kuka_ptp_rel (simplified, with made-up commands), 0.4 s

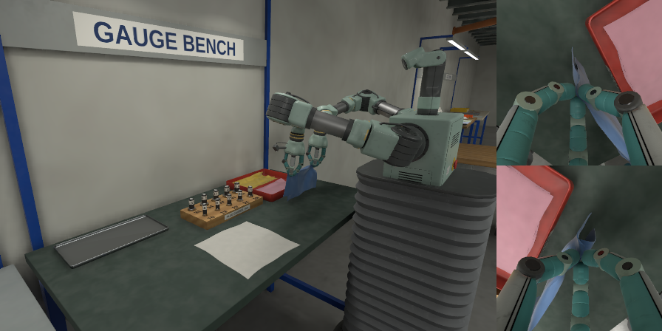R joints 110 26 -109 107 -110 88 53, 495 -97 1004, 14 0 -99, -99 0 -14, 4, tips 0 -8 147, 8 7 147, -9 7 147. L joints 110 28 -109 108 -110 87 52, 493 106 1004, 14 -1 -99, 99 0 14, 5, tips 0 8 146, 9 -8 147, -9 -7 147. Torso joints 373. Base. Camera -192 1156 1372, 64 -72 -26, -75 -67 0

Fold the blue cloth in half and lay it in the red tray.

R: PTP_REL {A1 -1.65, A2 -1.05, A3 -0.55, A4 -5.28, A5 -1.54, A6 -2.03, A7 -2.50}
R: GRIP(0.0)
L: PTP_REL {A1 -1.57, A2 -1.47, A3 -0.64, A4 -5.67, A5 -1.49, A6 -1.79, A7 -2.67}
L: GRIP(0.0)
